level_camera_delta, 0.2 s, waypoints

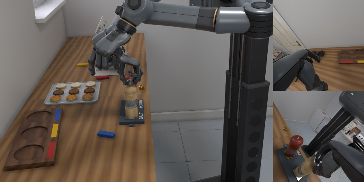R -60 573 1400, 0 100 0, 92 0 39, 28, tips 16 25 124, 26 69 125, 6 69 125, -13 40 66. L -120 389 1057, -12 98 17, 77 -1 63, 46, tips 17 -4 124, 27 -88 125, 6 -44 75, -13 -40 66. Base. Camera 1610, -2 41 91, 100 6 0

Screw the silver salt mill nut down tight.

R498500501500500500489t500506500i500495500m500495500r500501499 L500500500500501500499t500500500i500500500m500500500r500500499 B500500500
